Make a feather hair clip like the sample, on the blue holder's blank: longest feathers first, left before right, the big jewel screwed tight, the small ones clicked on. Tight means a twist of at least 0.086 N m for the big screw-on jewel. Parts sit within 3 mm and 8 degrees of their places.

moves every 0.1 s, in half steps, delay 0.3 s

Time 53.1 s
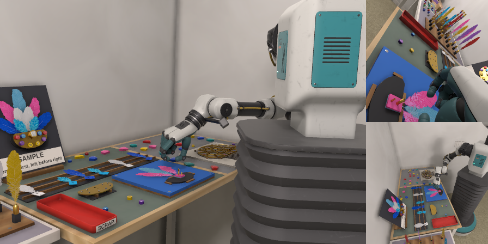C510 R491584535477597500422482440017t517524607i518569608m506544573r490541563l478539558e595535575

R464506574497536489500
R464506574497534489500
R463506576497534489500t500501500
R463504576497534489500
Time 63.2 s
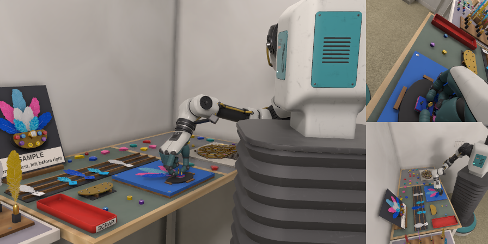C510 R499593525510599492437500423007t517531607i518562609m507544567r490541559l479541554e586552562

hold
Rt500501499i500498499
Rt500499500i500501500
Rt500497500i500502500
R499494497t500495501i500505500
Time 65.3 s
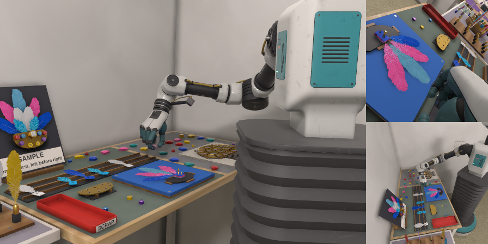C510 R478583570500600499459499409015t517526607i517568608m506543574r490540566l478539559e563531581

R518496583500484500500
R516496566500486500500
R510496535
hold
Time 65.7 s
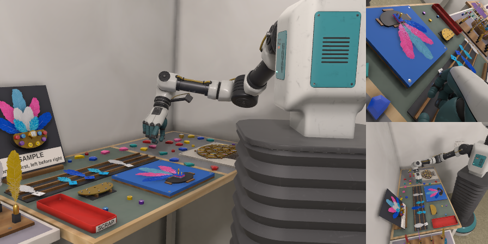C510 R480583591500600499470499405015t517526607i517568608m506543574r490540566l478539559e555529581

hold
hold
hold
hold
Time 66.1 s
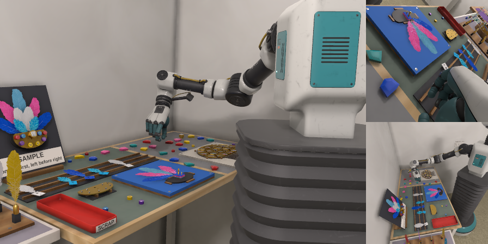C510 R481583596500600499473499404015t517526607i517568608m506543574r490540566l478539559e552528580

R504496497
hold
R504496497
hold
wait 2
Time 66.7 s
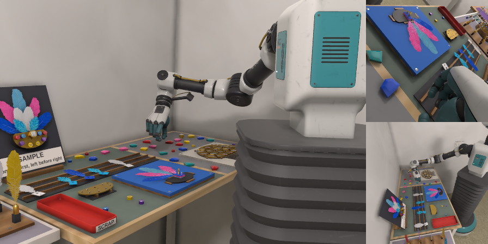C510 R481583596500600500473500404015t517526607i517568608m506543574r490540566l478539559e553528581

B500500503
B499500512
B497499525
B496499538
B495498550
B493498559
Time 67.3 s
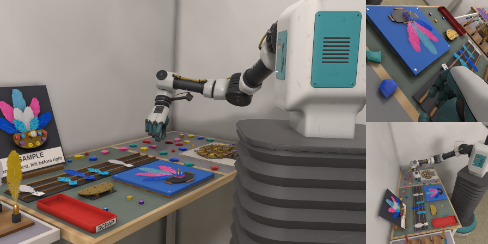C510 R478583593500600500475500403015t517526607i517568608m506543574r490540566l478539559e549528580

B492497568
B492497572
B493497574
B493498575
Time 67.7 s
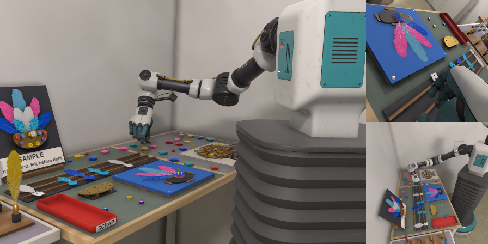C510 R462583577500600500491500400015t517526607i517568608m506543574r490540566l478539559e533528575

B492498574
B492498569
B493498562
B495498552
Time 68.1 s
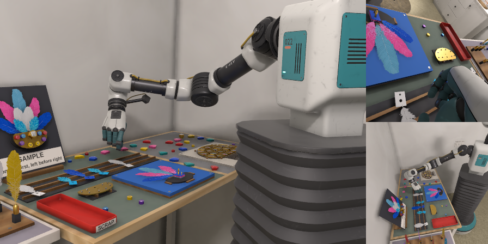C510 R443583550500600500513500401015t517526607i517568608m506543574r490540566l478539559e513528563

B496498541
B497499528
B498500515
hold
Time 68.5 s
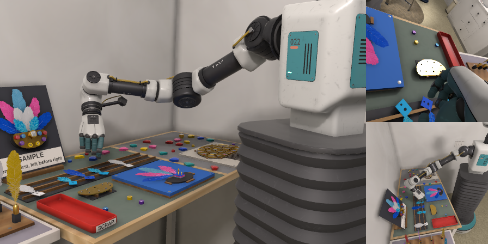C510 R434582527500600500530500405015t517526607i517568608m506543574r490540566l478539559e500528553

hold
hold
hold
hold
